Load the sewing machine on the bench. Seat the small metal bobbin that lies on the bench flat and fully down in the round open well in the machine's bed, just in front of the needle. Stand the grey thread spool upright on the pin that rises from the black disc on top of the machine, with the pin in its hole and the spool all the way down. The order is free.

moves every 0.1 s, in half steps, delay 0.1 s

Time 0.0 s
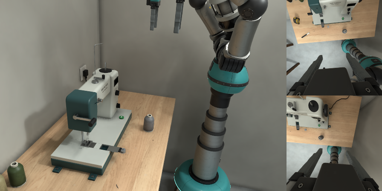C526 R516554549500600500521500598080e573517579 L534541468500600501521499598080e591514453

hold
L501506496
L503518492
L506538482500500503500
L510560470500500503462
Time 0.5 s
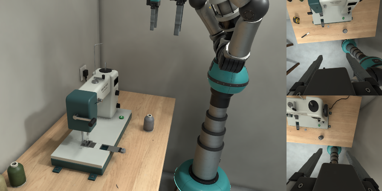C526 R516554549500600500521500598080e573517579 L534545466499600501521500598080e593516449

L512580464502500504500
L509594462501498506500e531558441
L503598462500498507500e536550455
L499600467500500507500e531554458
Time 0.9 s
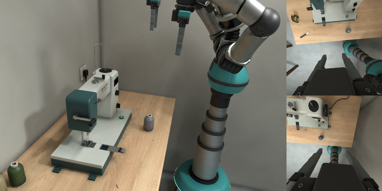C526 R516554549500600500521500598080e573517579 L536564458495600501521500598044e599528437

L494602471501498506500e518560459
L489602474501494506500e511556466
L483604480499492504500e503546475
L476602485498490503500e494536481
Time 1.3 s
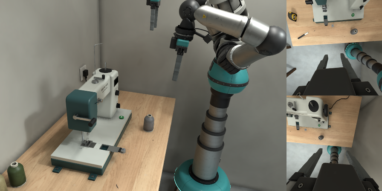C526 R516554549500600500521500598080e573517579 L534586453490600502517500598042e602540430

L470602487500488503500e485528486
L464600491500486503500e476526489
L460598497498486503500
L453596503499486504500
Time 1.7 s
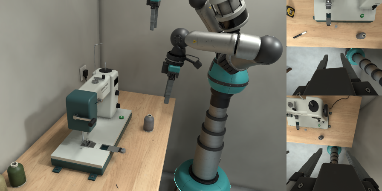C526 R517554549500600500521500598080e573517579 L526608451489599500508500600042e596546427

L448594506499484504500
L446590510498484506500
L441588516498484506500
L437586518499484504500
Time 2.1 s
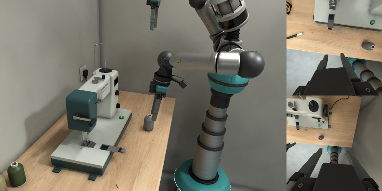C526 R517554549500600500521500598080e573517579 L514628454485599499496501600042e584562425

L438586516499484504500e446664515
L437586518499484504500e451644533
L437582521498484506500
L437584521498484506500
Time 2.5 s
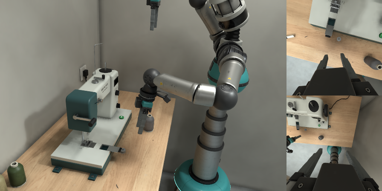C526 R516554549500600500521500598080e573517579 L501647458483598497483500599042e572592431

L440580518498486506500
L445572517499486504500
L456554512498490503500
L470536507498494503500
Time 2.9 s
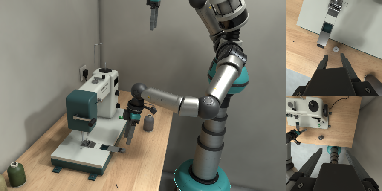C526 R516554549500600500521500598080e573517579 L489662461481598495473500596042e564605442

L485518504
hold
hold
hold
L498502499500498500494
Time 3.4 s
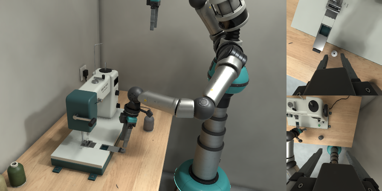C526 R516554549500600500521500598080e573517579 L487664462480598494472500596042e563606443

L498512499
L497522500
L497530500
L498532499
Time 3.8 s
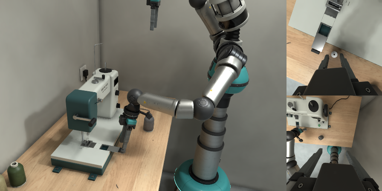C526 R516554549500600500521500598080e573517579 L487669462480598494471500596036e563608444

L500530497
L501524498
L500514500
hold
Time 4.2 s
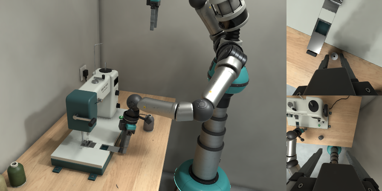C526 R516554549500600500521500598080e573517579 L487674462480598494471500596036e563610446

hold
L500500500500500500486
hold
hold
hold
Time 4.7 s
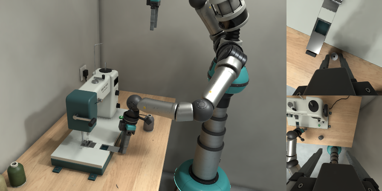C526 R516554549500600500521500598080e573517579 L487674462480598494471500596025e563610446

L500500500500500500495
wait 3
L500488500
L500474500
L500448500
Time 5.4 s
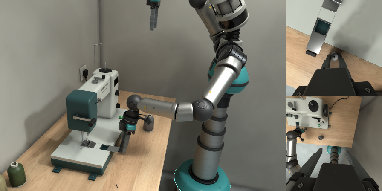C526 R516554549500600500521500598080e573517579 L487672461480598494471500596024e563609445

L496428499
L478422486500506500500
L459432475501512498500
L439458462501516498500
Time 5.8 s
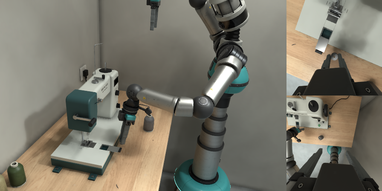C526 R517554549500600500521500598080e573517579 L484657460480598494474500597024e559603444

L428486459500520500500
L437504464499516502500
L456510472499512502500
L478516483
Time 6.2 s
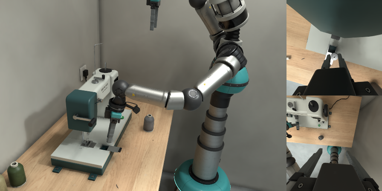C526 R516554549500600500521500598080e573517579 L470654452480598497486500599024e549600452

L490518493
L496514499499502502500
L498506499
L500500500500500500500
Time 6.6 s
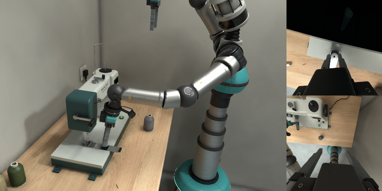C526 R516554549500600500521500598080e573517579 L468658450479598497489500599024e548600454

hold
L500500500
L498504499
L497510500
L497512500
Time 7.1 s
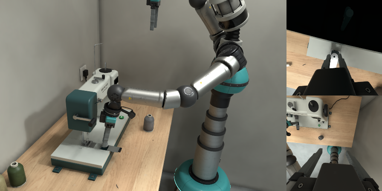C526 R516554549500600500521500598080e573517579 L468658450479598498488500599024e548600455

L500510500
L500510500
L500510500
hold
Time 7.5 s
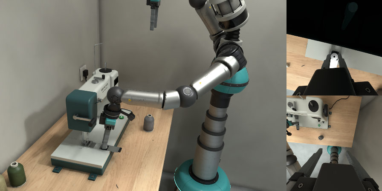C526 R516554549500600500521500598080e573517579 L467660450479598498488500599024e547601455

L500504500
L500504500
L500504500500500500510
L500502500500500500509
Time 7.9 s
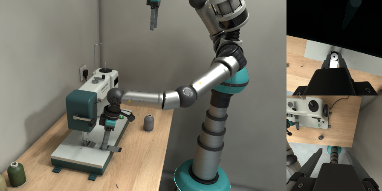C526 R516554549500600500521500598080e573517579 L467661450479598497488500599024e547601455

hold
hold
hold
hold
L503486500
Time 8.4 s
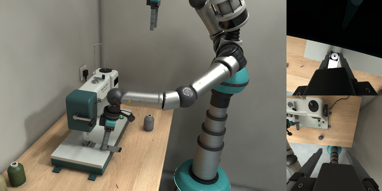C526 R516554549500600500521500598080e573517579 L467662450479598498488500599033e547601455

L508472503
L523462519499498504500
L540460540497494508540
L555470560496492512540
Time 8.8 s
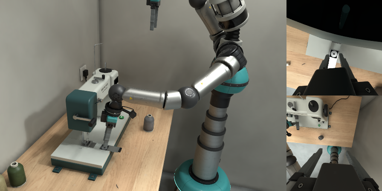C526 R516554549500600500521500598080e573517579 L471655453477597497487501599034e553602449

L562484578496490515537e555510456
L567492584496490515500
L567492584496490515500
L566492586498490516500
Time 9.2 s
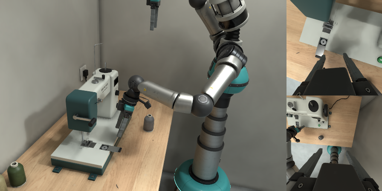C526 R516554549500600500521500598080e573517579 L487651472466594491479502598074e564604441

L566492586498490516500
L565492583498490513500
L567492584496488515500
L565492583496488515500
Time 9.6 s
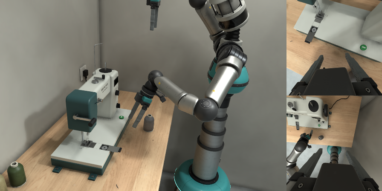C526 R516554549500600500521500598080e573517579 L499649487458590486472501596075e566610444

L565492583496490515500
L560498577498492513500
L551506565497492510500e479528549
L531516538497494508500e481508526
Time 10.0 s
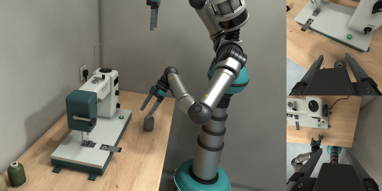C526 R516554549500600500521500598080e573517579 L514649504450584481465500594075e562620455

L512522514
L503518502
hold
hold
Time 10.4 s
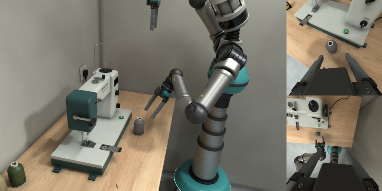C526 R516554549500600500521500598080e573517579 L516652508448583479463500593075e562620456

hold
L498490499
L492478497
L470478483
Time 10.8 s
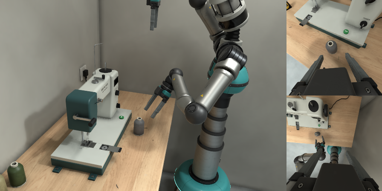C526 R516554549500600500521500598080e573517579 L515649507448583479463500593075e561619456

L448490466
L438516459
L446544465
L468564479e515498486
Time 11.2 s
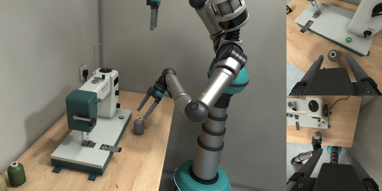C526 R516554549500600500521500598080e573517579 L504653500448583479463500593075e562616452

L487572490
L495562496
L497548500
L497536500
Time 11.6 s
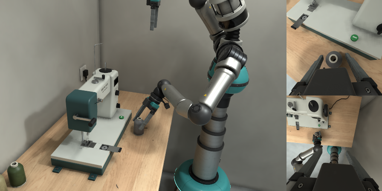C526 R516554549500600500521500598080e573517579 L502666499448583479463500593075e565618452

L498528499500500500470
L498516499
L500506500
hold
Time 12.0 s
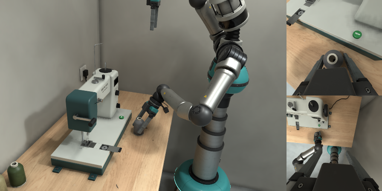C526 R516554549500600500521500598080e573517579 L501670499448583479463500593055e566619452

hold
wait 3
L497488500
L494472501
L489442502500502500500
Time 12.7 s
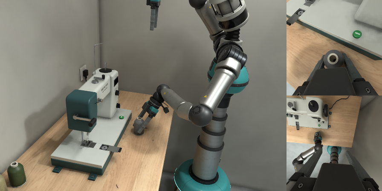C526 R516554549500600500521500598080e573517579 L501668499448583479463500593054e565619452

L489418504
L488402506500506500500e468468496
L489396512500512500500e466462495
L491390516500520500500
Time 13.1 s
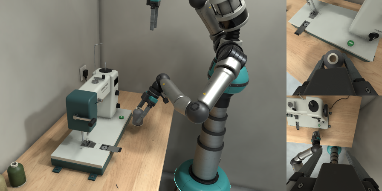C526 R516554549500600500521500598080e573517579 L499650500447583481467500594054e559612451

L495390521501524498500
L496392522501524498500e463452500
L495392524500526500500e459430495
L495392524500526500500e462416491
